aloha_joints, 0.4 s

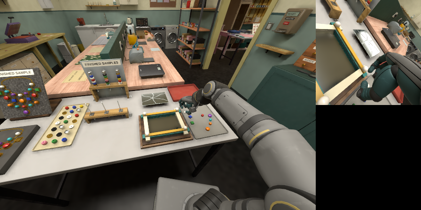R joints -38 -14 -30 111 13 49 -35, 444 87 128, 1 0 -100, 81 58 0, 14, tips 14 21 90, 14 58 92, 5 37 62. Torso joints 407. Base. Head 8 42. Camera 38 170 528, 73 10 -68, 14 -99 0
[-0.656, -0.244, -0.517, 1.930, 0.235, 0.847, -0.614, 0.17, 0.014, 0.021, 0.090, 0.014, 0.058, 0.092, 0.005, 0.037, 0.062, 0.407, 0.000, 0.000, 0.000, 0.140, 0.731]

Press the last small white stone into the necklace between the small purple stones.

[-0.617, 0.046, -0.608, 1.783, 0.415, 0.751, -0.653, 0.17, 0.015, 0.021, 0.090, 0.014, 0.057, 0.092, 0.005, 0.037, 0.063, 0.407, 0.000, 0.000, -0.001, 0.140, 0.731]
